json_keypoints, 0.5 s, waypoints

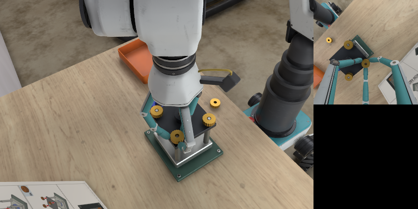R 604 135 129, -1 0 -100, 95 32 0, 27, tips 0 -20 200, 17 10 199, -17 10 200. Camera 750 373 594, -26 -56 -79, -86 51 -8
{"arm": {"points": [604.2, 135.2, 249.4, 581.5, 127.9, 129.5, 625.7, 143.0, 129.3], "thumb": [0.0, -19.6, 199.5], "index": [17.3, 9.7, 199.2], "middle": [-17.2, 9.8, 199.8]}}

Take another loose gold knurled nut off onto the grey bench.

{"arm": {"points": [604.0, 135.4, 249.7, 587.6, 158.1, 129.9, 618.7, 112.6, 129.6], "thumb": [0.0, -24.0, 199.6], "index": [19.9, 11.7, 199.2], "middle": [-20.8, 11.7, 199.5]}}
